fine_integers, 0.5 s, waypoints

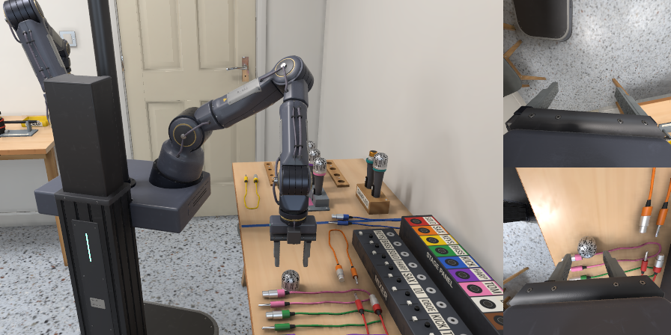R -169 -550 84, 0 0 -100, 25 -97 0, 60. L 336 427 288, 0 0 -100, 0 100 0, 110. Base. Camera -1109 -692 734, 89 23 -38, 25 -97 0
-16868,-55001,8431,-31153,-3968,5,6042,33648,42692,28789,2,-31404,10,11000,0,0,0

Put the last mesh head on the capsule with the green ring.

-16738,-54969,2284,-31144,-3956,-3,6042,33642,42667,28796,2,-31400,22,11000,20,11,1
